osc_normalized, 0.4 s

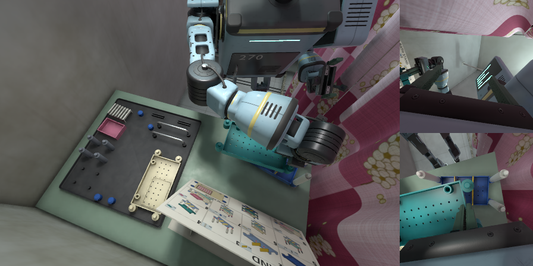R 524 22 173, -24 7 -97, 33 94 -1, 2. L 253 223 224, 55 -24 80, -81 9 58, 110. Base. Camera 741 -231 741, -46 -4 -89, -2 100 -3

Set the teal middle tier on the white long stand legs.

[0.083, 0.418, -0.004, 0.000, -0.008, -0.299, 1.00, 0.000, 0.000, 0.000, 0.000, 0.000, 0.000, -1.00, 0.000, 0.000, 0.000]
